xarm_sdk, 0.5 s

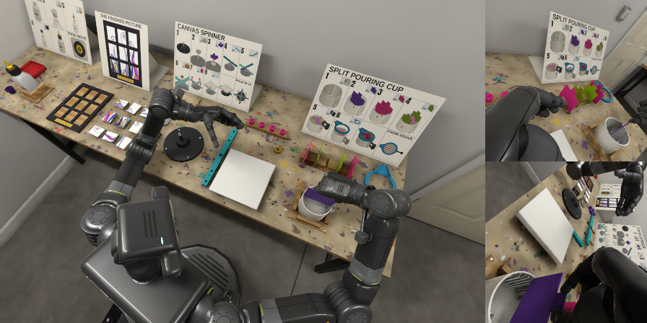R 561 -283 173, 33 12 -93, -17 98 7, 12, tips 15 27 125, 15 63 125, 7 45 63, -10 43 56, -22 42 51. L 527 66 263, -18 -87 -46, -98 13 13, 96, tips 15 12 123, 21 -106 124, 4 -106 125, -13 -107 122, -28 -104 102. Camera 194 -228 899, 38 28 -88, 56 -83 -2
right.set_servo_cartesian([561.3, -282.6, 172.5, 175.9, 20.4, -171.6])
right.set_gripper_position(103)
right.move_thumb(14.9, 27.5, 124.6)
right.move_index(15.2, 63.3, 125.5)
right.move_middle(6.7, 44.9, 62.9)
right.move_ring(-10.5, 42.5, 56.1)
right.move_little(-21.9, 41.8, 51.2)
left.set_servo_cartesian([527.0, 65.8, 263.5, 164.4, -61.2, -84.0])
left.set_gripper_position(850)
left.move_thumb(15.0, 11.9, 123.1)
left.move_index(21.1, -105.6, 124.2)
left.move_middle(4.0, -106.2, 125.3)
left.move_ring(-12.6, -106.9, 121.5)
left.move_little(-28.1, -104.4, 102.2)

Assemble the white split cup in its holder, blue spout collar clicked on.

right.set_servo_cartesian([560.8, -282.4, 152.4, 175.9, 20.4, -171.6])
right.set_gripper_position(0)
right.move_thumb(15.9, 40.2, 121.5)
right.move_index(17.4, 50.8, 121.7)
right.move_middle(6.7, 45.0, 62.9)
right.move_ring(-10.6, 42.8, 55.9)
right.move_little(-21.5, 41.9, 51.3)
left.set_servo_cartesian([526.9, 65.9, 263.5, 164.4, -61.2, -84.1])
